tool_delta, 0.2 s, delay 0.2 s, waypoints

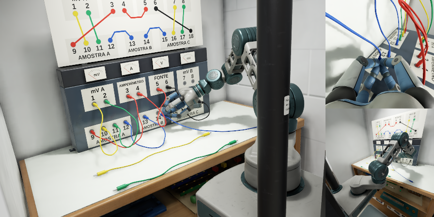R -22 357 1148, -88 48 -2, -43 -76 49, 1, tips 0 -12 157, 13 0 157, 0 8 155, -9 0 155. Base. Camera 441, -3 28 96, 99 10 0

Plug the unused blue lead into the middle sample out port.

R486512509499499501499t500523485i466500475m500471478r531500477 B500500500
